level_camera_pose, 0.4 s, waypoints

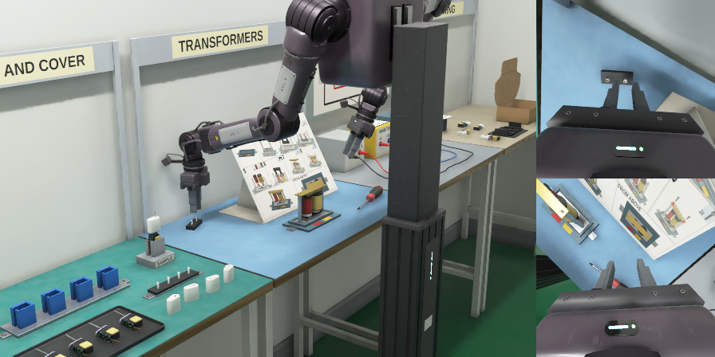R 261 612 2298, -41 91 -10, -22 0 97, 40. L -235 717 2068, 0 100 0, 29 0 96, 22. Base. Camera 774, 0 29 96, 100 1 0
R565653824459591490478500597040 L441679767500600500529500596022 B500500500

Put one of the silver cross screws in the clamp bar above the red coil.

L441685767501600500529500596022
